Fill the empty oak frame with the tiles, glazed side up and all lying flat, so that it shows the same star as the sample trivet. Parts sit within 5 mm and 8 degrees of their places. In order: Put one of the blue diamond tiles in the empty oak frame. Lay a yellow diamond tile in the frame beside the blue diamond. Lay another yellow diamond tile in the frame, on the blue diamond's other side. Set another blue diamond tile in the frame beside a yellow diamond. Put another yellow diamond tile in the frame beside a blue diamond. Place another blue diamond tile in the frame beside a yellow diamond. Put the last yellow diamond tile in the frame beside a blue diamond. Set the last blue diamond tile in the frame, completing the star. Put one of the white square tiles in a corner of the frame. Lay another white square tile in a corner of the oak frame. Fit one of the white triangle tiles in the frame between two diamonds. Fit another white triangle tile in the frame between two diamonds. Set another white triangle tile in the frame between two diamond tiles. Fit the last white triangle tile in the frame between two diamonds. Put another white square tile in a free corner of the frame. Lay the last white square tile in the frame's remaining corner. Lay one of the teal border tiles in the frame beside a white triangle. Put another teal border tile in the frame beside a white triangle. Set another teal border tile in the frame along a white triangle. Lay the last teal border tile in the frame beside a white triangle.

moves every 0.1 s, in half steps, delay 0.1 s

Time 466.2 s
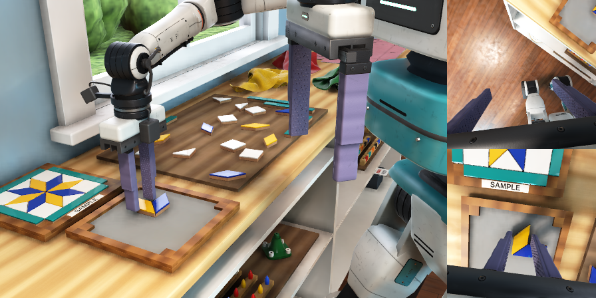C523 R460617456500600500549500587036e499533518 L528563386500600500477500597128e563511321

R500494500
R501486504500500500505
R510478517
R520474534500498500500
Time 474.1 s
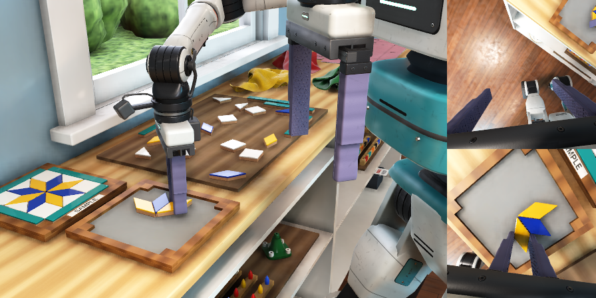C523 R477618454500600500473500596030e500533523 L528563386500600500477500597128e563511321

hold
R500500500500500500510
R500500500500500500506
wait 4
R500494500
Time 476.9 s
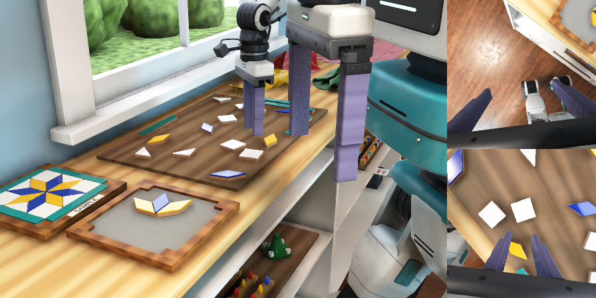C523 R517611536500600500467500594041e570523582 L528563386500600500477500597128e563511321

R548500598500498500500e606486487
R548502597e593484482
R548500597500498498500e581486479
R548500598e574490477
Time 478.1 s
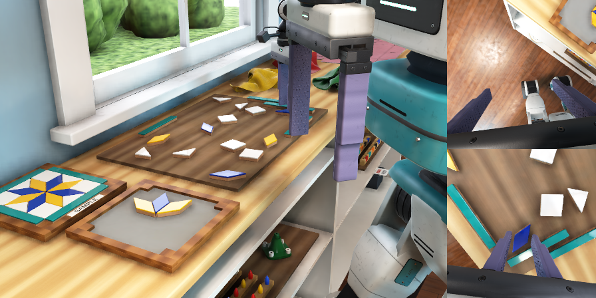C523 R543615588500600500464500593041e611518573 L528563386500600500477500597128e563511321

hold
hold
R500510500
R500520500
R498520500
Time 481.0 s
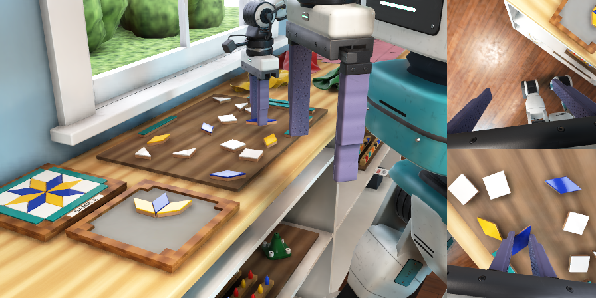C523 R519612550500600500465500594030e586522582 L528563386500600500477500597128e563511321

R446500412500502502500
R446500412
R446500412498502500500
R444500412498504500500
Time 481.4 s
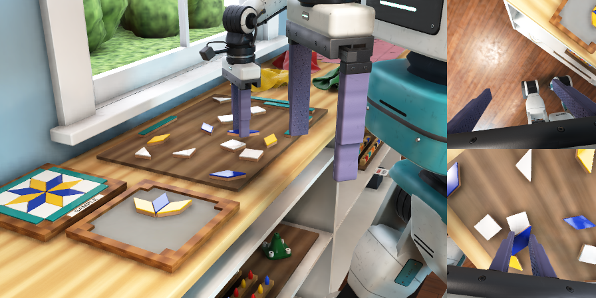C523 R507612530500600500467500594030e562524581 L528563386500600500477500597128e563511321

R444500412
R446500412e395502451
R446500412500502502500
R444498412
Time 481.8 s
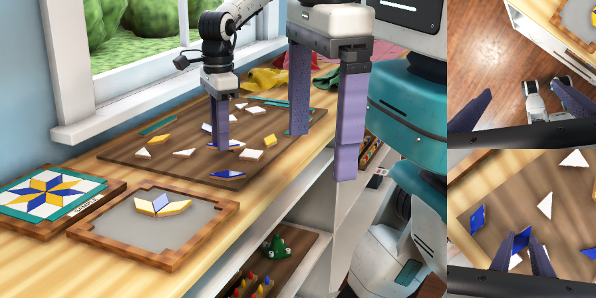C523 R495612511500600500468500595030e537526572 L528563386500600500477500597128e563511321

R446500412
R446500412498502500500
R446500412
R446500412500502502500
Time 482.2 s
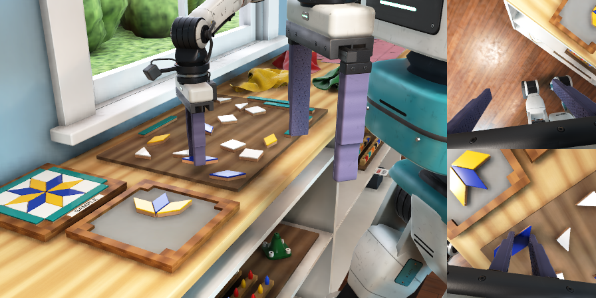C523 R483613491501600500470500595030e518527557 L528563386500600500477500597128e563511321

R444498412
R446498412500502502500
R446500412
R444500412
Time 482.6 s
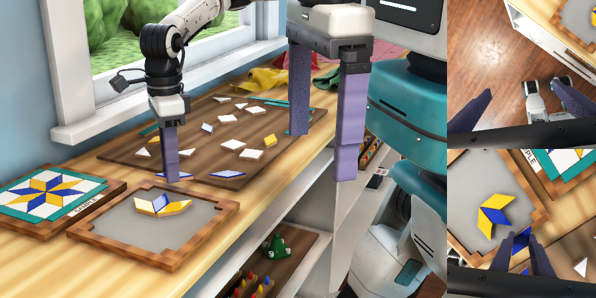C523 R471612472501600500471500596030e505529539 L528563386500600500477500597128e563511321

R445500414500502502500e469502402
R450502421
R455504431
R467510451
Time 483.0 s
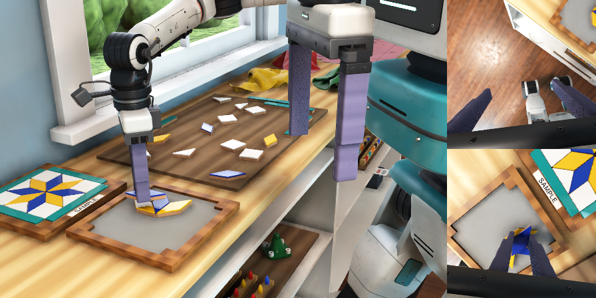C523 R459613453501600500472500596030e499530517 L528563386500600500477500597128e563511321

R479512470
R489508487
hold
hold
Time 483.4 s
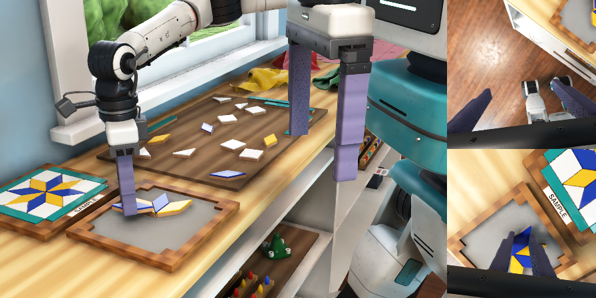C523 R455615447500600500472500596030e498532507 L528563386500600500477500597128e563511321

R500500500500502500500
hold
hold
R500502500
R500504500
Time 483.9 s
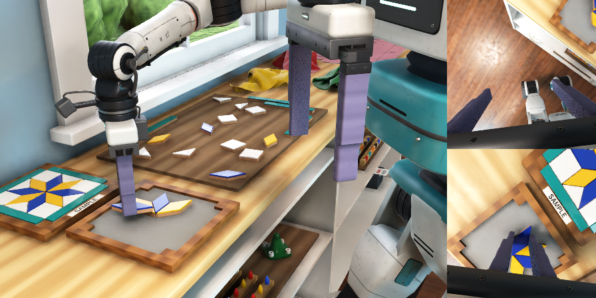C523 R455615447500600500473500596030e498532507 L528563386500600500477500597128e563511321

R500508502
R501512502
R501512502
R502510500
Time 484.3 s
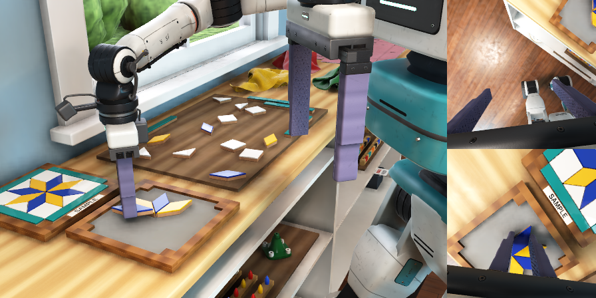C523 R455616447500600500473500596030e498533507 L528563386500600500477500597128e563511321

R500506500
R500504500
hold
hold
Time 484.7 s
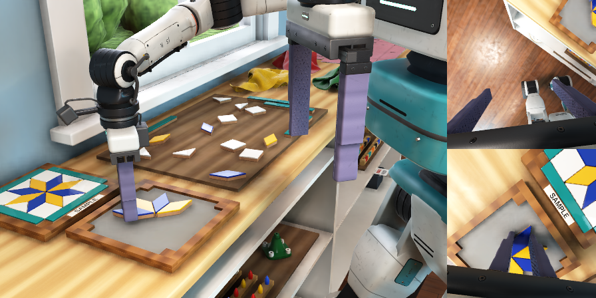C523 R455618447500600500473500596030e498533507 L528563386500600500477500597128e563511321

R500500500
hold
R500500500500500500510
R500500500500500500506
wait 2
R500498500
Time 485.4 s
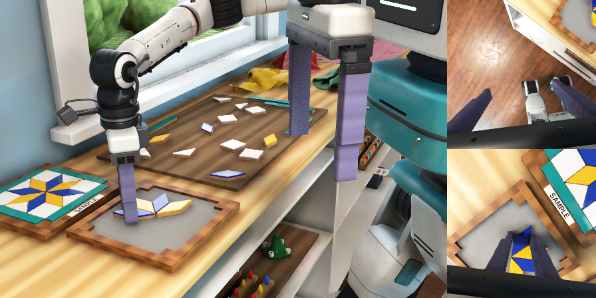C523 R455618447500600500473500596036e498534507 L528563386500600500477500597128e563511321

R500490500
R501482504500498500505
R501474519500494500500
R501472539500488500500
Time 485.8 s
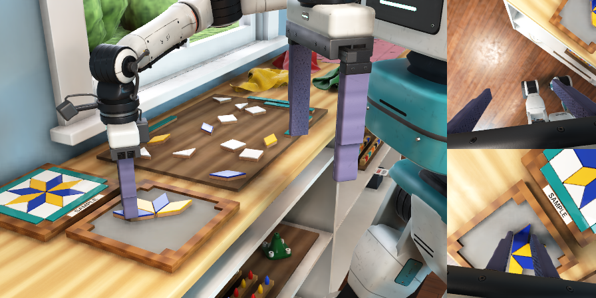C523 R456615448500600500472500596036e498532508 L528563386500600500477500597128e563511321

R499478562500480500500
R501490579500476500500
R502498591500472498500
R501500597500470498500
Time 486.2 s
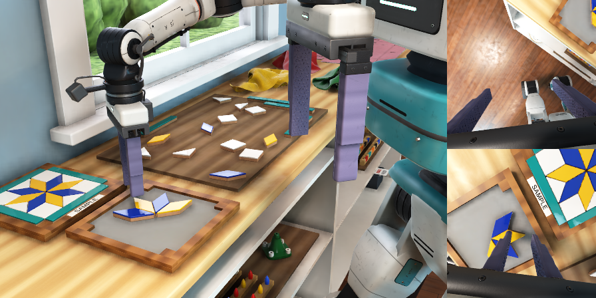C523 R456612463499600500457500590041e499529520 L528563386500600500477500597128e563511321

R502500597500470500500
R502500597500470500500
R502500597500470498500
R501500597500470498500
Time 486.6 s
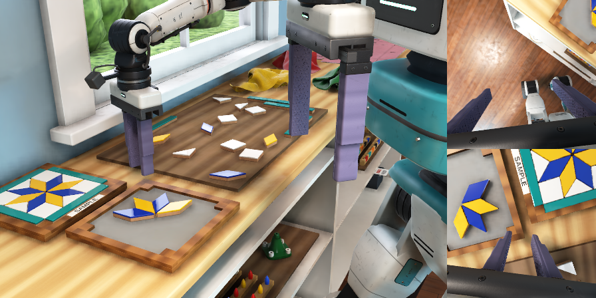C523 R456612485499600500438500578041e505529537 L528563386500600500477500597128e563511321

R501500597500470500500
R502500597500470500500
R502500597500470498500e535492548
R502500597500470498500e534490544
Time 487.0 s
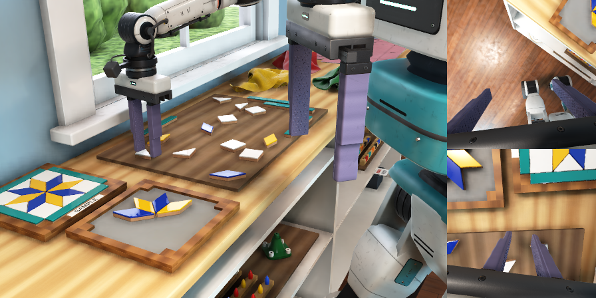C523 R456611506500600499421500562041e513528551 L528563386500600500477500597128e563511321

R500500599502470500500e539496543
R502500597502470500500e536498538
R502504589500472500500e532496531
R501508577500476500500
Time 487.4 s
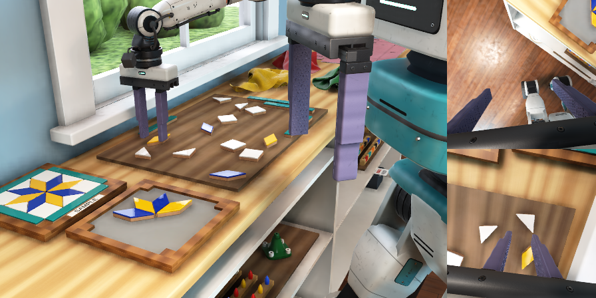C523 R457612528500600500409500542041e521527560 L528563386500600500477500597128e563510321

R501514556500482500500
R499516537502488500500
R500512518
hold
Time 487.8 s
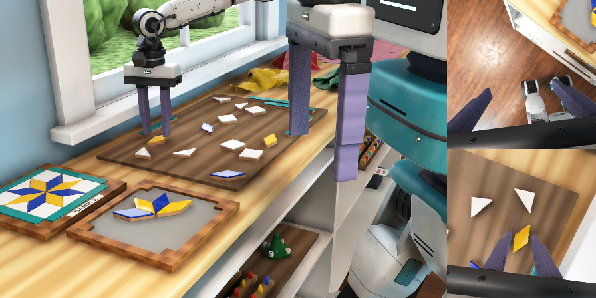C523 R457614539500600500405500531041e525527564 L528563386500600500477500597128e563511321

hold
hold
hold
R500510500
R500520500
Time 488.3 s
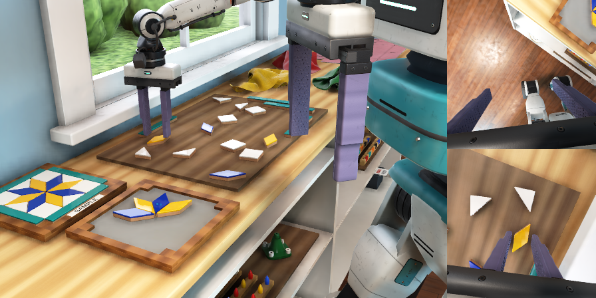C523 R457615539500600500405500531041e525527564 L528563386500600500477500597128e563511321

R500520500
R500514500
hold
hold
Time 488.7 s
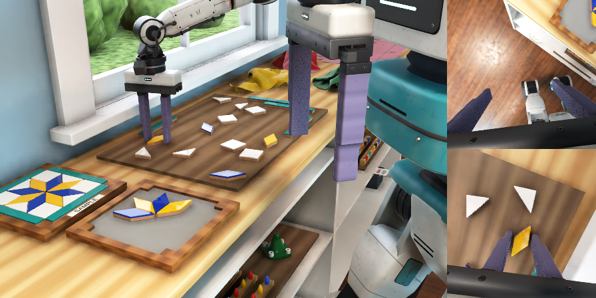C523 R457619539500600500405500531041e524529563 L528563386500600500477500597128e563511321

R500500502500500500484
hold
R500500500
hold
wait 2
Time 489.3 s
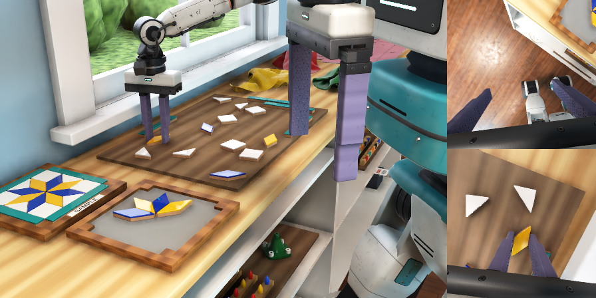C523 R457619539500600500405500531030e524529563 L528563386500600500477500597128e563511321

R500496500
R500486500500500500494
R499474498
R501472480500502500500
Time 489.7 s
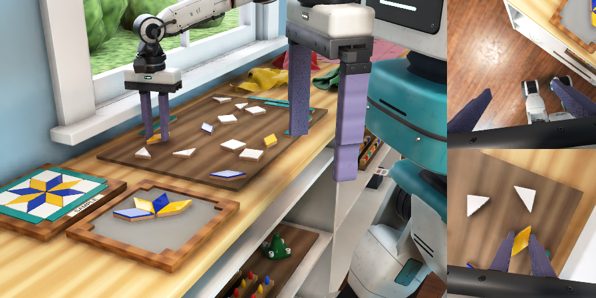C523 R457617539500600500405500531030e525528563 L528563386500600500477500597128e563511321

R502476457
R500486432500504500500
R501494412
R502500400499504498500
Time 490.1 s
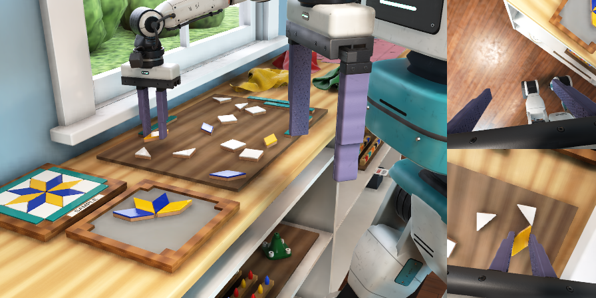C523 R457612528500600500406499534030e523527562 L528563386500600500477500597128e563511321

R501500395498506500500e457496456
R502500391500506500500e457496450
R502500391500506500500
R502502391498506500500
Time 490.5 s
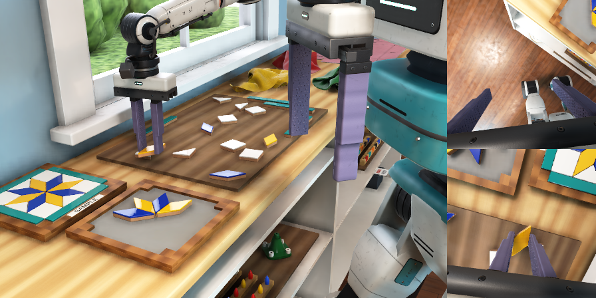C523 R457612504500600500407500537030e514527553 L528563386500600500477500597128e563510321

R502500393498506501500
R502500393500506502500
R502500393500506500500
R500498393500506500500
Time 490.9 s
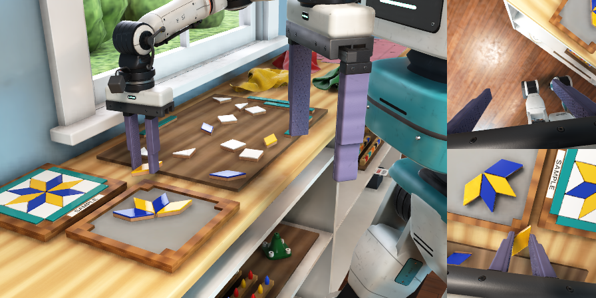C523 R458613480500600500409500542030e506529539 L528563386500600500477500597128e563510321

R500498391500506500500
R502500391500506500500
R501500395500506502500
R501502403498504501500e486500414
